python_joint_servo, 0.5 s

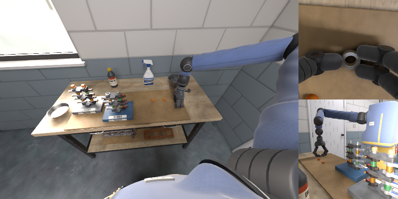R joints 111 60 -127 119 -69 0 -24, 622 -398 16, 0 1 -100, -99 17 0, 17, tips 0 -19 157, 15 20 159, -15 21 160. Torso joints 698. Base. Head -15 45. Camera 134 -29 655, 68 -18 -72, -26 -97 0
arm.servo_j([1.930, 1.041, -2.209, 2.085, -1.199, -0.002, -0.417])
arm.gripper.move(0.017)
arm.move_thumb(0.000, -0.019, 0.157)
arm.move_index(0.015, 0.020, 0.159)
arm.move_middle(-0.015, 0.021, 0.160)
torso.move(0.698)
base.move(0.000, 0.000, 0.000)
head.move(-0.264, 0.792)

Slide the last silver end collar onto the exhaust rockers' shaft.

arm.servo_j([2.005, 0.954, -2.136, 2.142, -1.266, 0.095, -0.270])
arm.gripper.move(0.002)
arm.move_thumb(0.000, -0.008, 0.152)
arm.move_index(0.015, 0.010, 0.155)
arm.move_middle(-0.015, 0.010, 0.154)
torso.move(0.699)
